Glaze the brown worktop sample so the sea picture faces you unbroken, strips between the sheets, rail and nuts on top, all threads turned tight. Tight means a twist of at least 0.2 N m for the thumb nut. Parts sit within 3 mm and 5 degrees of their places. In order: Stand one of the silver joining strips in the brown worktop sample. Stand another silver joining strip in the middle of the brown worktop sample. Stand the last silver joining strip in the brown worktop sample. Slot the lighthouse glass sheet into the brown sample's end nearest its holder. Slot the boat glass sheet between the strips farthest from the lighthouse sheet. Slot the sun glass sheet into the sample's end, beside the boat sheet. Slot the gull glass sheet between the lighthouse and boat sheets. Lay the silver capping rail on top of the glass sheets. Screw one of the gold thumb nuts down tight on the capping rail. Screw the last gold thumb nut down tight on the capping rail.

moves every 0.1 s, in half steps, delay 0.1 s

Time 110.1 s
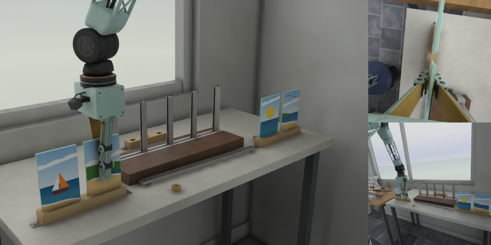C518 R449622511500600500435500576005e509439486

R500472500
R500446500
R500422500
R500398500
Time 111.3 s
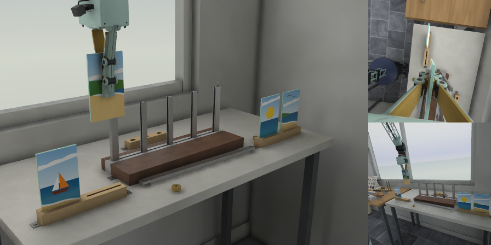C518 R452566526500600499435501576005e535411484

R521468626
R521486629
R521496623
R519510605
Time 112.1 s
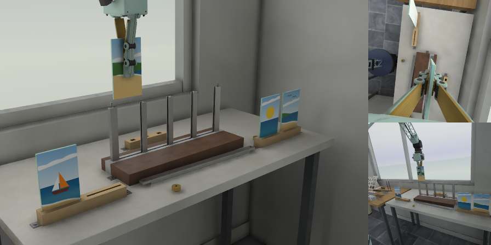C518 R459565569500600498434502575005e540420508

R499518501
hold
hold
hold
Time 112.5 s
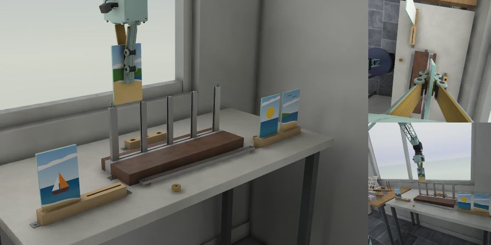C518 R459569569500600499434500575005e539421509

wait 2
R501502501
R501504501
R500506500
R501508499
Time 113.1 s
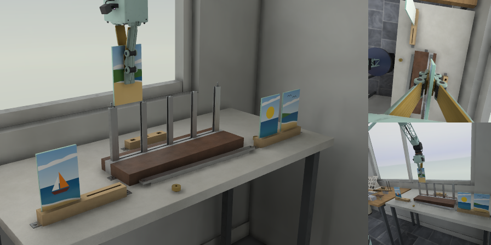C518 R459570569500600499434500575005e538422509

R501508499
R500508500
R500506500
R500508500
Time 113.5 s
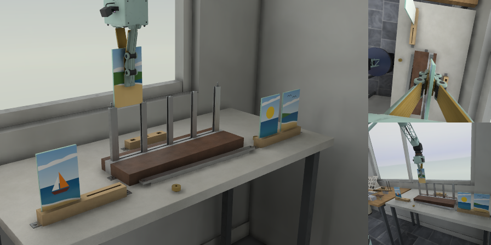C518 R459572569500600499434500575005e538422509

R500506500
hold
hold
hold
R500508500
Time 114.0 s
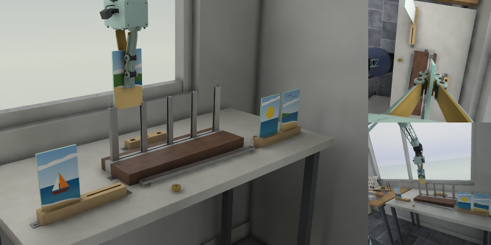C518 R459573569500600499434500575005e537423510

R500524500
R500546500
R500562500
R500578500
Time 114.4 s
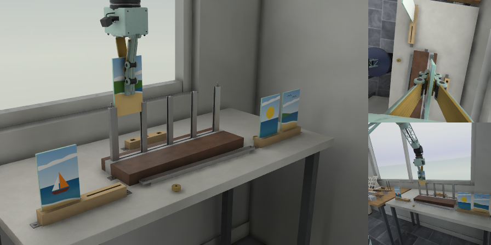C518 R459580569500600499434501575005e536426511

R500590500
R500596500
R500594500
R500580500
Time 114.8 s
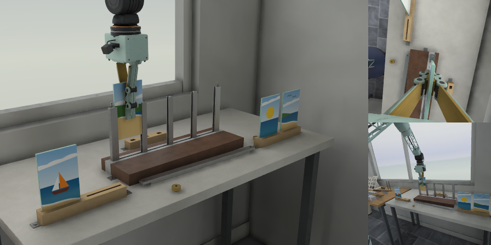C518 R459600569500600499434501575005e529435516

R500564500
R501546499
R500530500
R501518499
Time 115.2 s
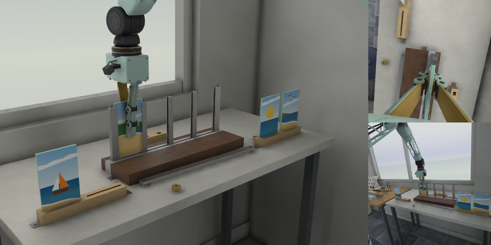C518 R459613569500600499434500575005e525444519

R501510499
R500504500
hold
hold
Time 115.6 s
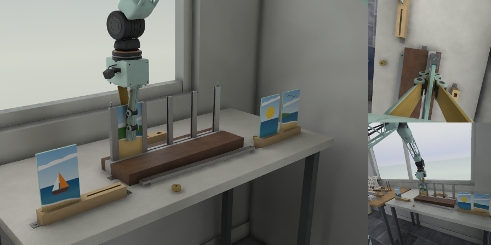C518 R459615569500600499434500575005e524445520

hold
R500500500500500500534
hold
hold
hold
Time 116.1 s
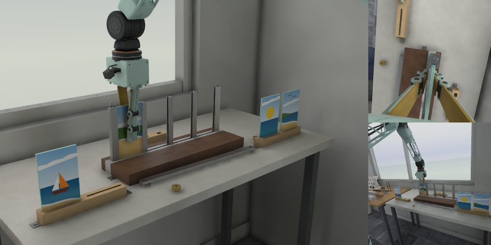C518 R459615569500600499434500575024e524445520

hold
hold
R500494500
R500482500
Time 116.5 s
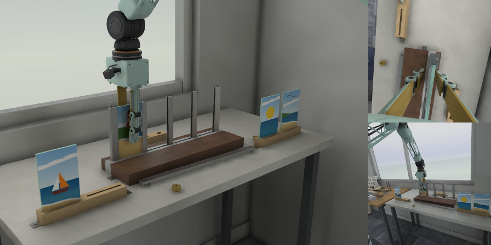C518 R459615569500600499434500575040e524445520

R500460500
R500436500
R501412499
R500390500
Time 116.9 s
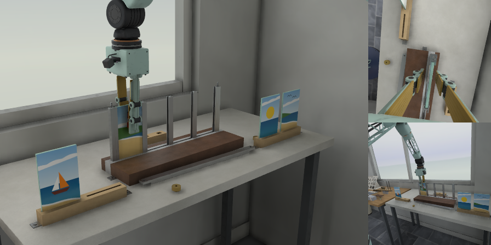C518 R459605569499600500434500575040e526440518

R500386497
R498396496
R492420482
R482448463
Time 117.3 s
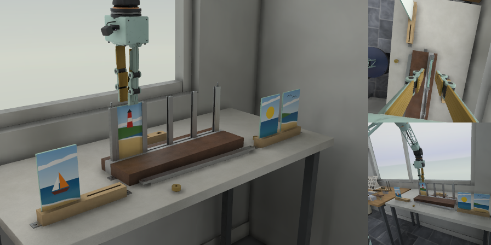C518 R459582569499600500434499575040e534427512

R470474435
R461492409
R453498391
R448500381
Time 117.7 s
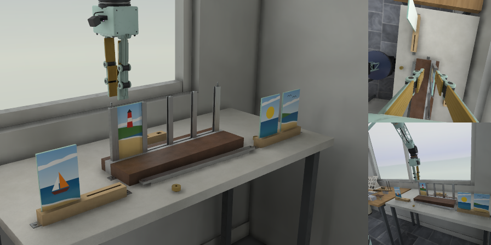C518 R452577553500600500434500575040e533423503

R448500378
R446500377
R446500377
R448500378497502500500
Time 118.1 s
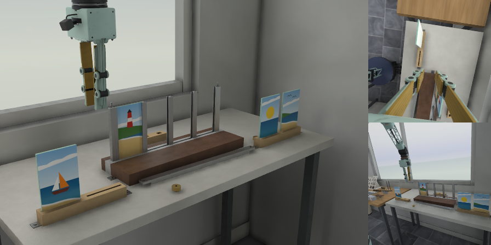C518 R441577527500600501434500575040e527421488

R449502380
R449506380
R455520395
R464538417
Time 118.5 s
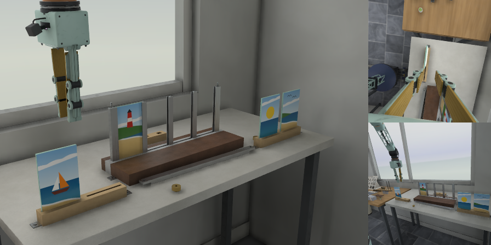C518 R430578501501600501435500576040e520421473

R476550446
R487552472
R495542490
R499524499
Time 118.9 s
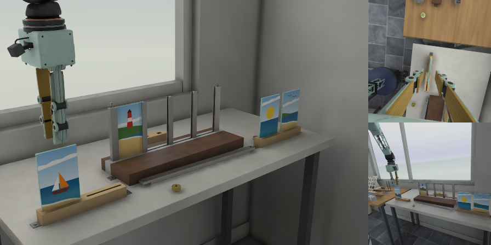C518 R425588490501600500435500576040e513427467

R500512500499500501500
hold
hold
hold
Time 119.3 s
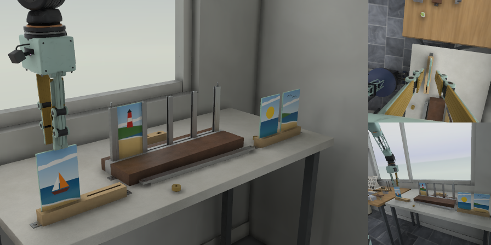C518 R425590490500600500435500576040e512428468

hold
hold
R500514500
R500532500
R499558501
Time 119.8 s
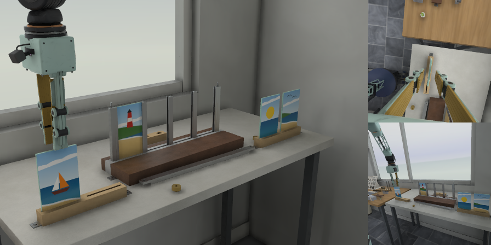C518 R425591490500600500435500576040e511429468

R500578500
R500598500
R500602500501500501475
R501586501
